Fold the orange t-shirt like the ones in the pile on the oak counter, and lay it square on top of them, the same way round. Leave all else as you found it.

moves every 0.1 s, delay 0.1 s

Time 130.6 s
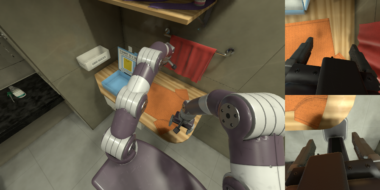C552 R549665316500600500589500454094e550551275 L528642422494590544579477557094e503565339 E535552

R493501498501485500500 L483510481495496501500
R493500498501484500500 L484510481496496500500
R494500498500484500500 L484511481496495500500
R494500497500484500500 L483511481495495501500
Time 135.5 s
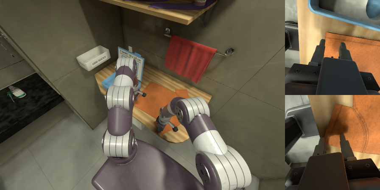C552 R530702330500600499558500582037e537584296 L480703386499600500557500582037e478584352 E535552

R500502498501500500497 L500500499500500499497
hold
hold
hold
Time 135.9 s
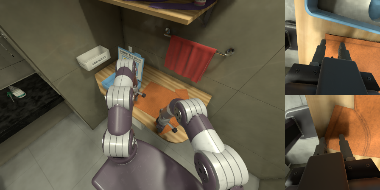C552 R530705330500600501557500582034e537586297 L480704386500600500557500582034e478585352 E535552

hold
R501501499 L501500499
R501502499 L501502499
R500503499 L501504499
R500505499 L501505500
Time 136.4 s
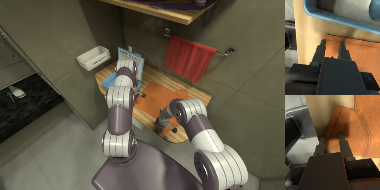C552 R530706330500600500558500582034e537587297 L480705387500600500557500582034e478586353 E535552

R500506499 L501505500
R501506499 L501505500
R501505499 L501504500
R501506499 L501503500
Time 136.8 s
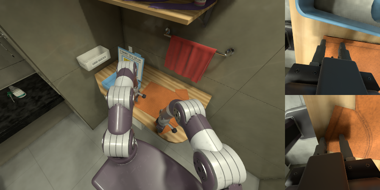C552 R530707331500600500558500582034e537589298 L480708387500600500557500582034e478589354 E535552

hold
hold
hold
R502504500500500500495 L501501501500500500495
R503502501500500500490 L502501502500500500490
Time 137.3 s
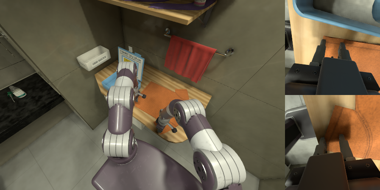C552 R530707331500600500558500582034e537589299 L480709388500600500557500582034e479590354 E535552

R503502502 L502501502
R502502501500500500493 L502501502500500500493
R503502502 L503501502
R503502502500500499494 L503501501500500500495
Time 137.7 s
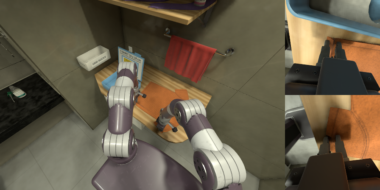C552 R531707332499600500558500582017e538589299 L481709389500600500557500582017e479590354 E535552

R503502502 L502501502
R502502501500500500496 L502501502500500500496
R503502502 L502501502
R503502502 L502501501
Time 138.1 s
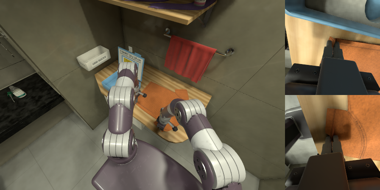C552 R531707333500600500558500582007e538590299 L482709390500600500557500582007e479591355 E535552

L502501501
hold
hold
R501502499501500500495 L501501499500500500495
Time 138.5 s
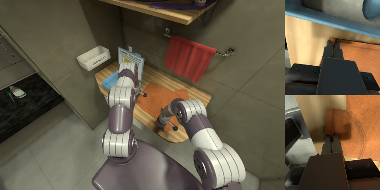C552 R532707334500600500558501582007e539590299 L482709391500600500557500582007e480591355 E535552

hold
R501502500
hold
R501502499
hold
